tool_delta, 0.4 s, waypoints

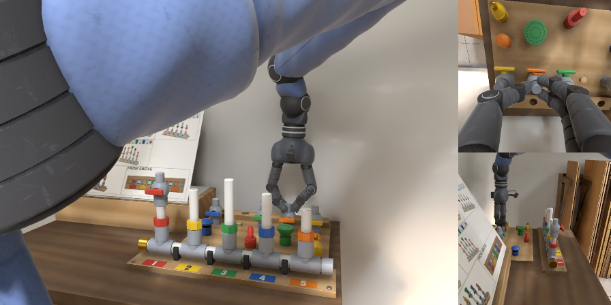R 158 263 907, -4 100 1, -96 -4 29, 7, tips 0 -16 176, 15 13 178, -15 16 179. Camera 1168, 0 14 99, 100 1 0

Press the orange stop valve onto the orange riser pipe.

R500499493500500500493t500515493i500489496m500487495
